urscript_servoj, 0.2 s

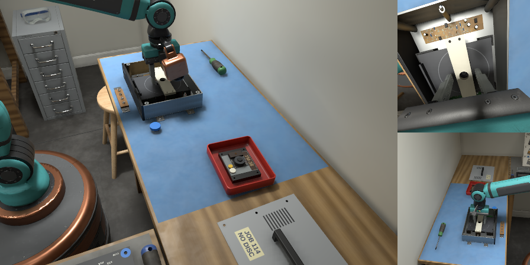R joints 14 -4 113 0 71 86, 583 -127 53, 0 0 -100, 99 -16 0, 52. Camera 195 -957 633, 40 62 -67, 85 -52 3
servoj([0.2390, -0.0717, 1.9787, 0.0015, 1.2317, 1.4932])
rq_move(135)

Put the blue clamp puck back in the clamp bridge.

servoj([0.2393, -0.0706, 1.9739, 0.0016, 1.2366, 1.4927])
